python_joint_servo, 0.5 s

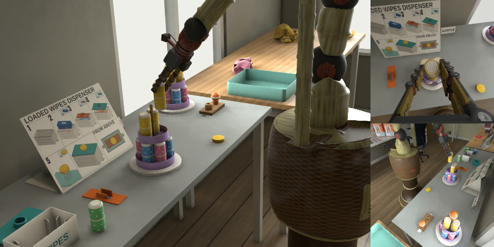R joints -37 -8 34 113 107 -15 91, 524 284 328, 60 13 -79, 23 -97 1, 38. Torso joints 282. Camera -829 1301 901, 71 -59 -39, -65 -75 -5
arm.servo_j([-0.645, -0.134, 0.597, 1.975, 1.865, -0.270, 1.596])
arm.gripper.move(0.038)
torso.move(0.282)

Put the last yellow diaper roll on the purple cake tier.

arm.servo_j([-0.665, -0.221, 0.979, 1.765, 1.594, -0.303, 1.945])
arm.gripper.move(0.035)
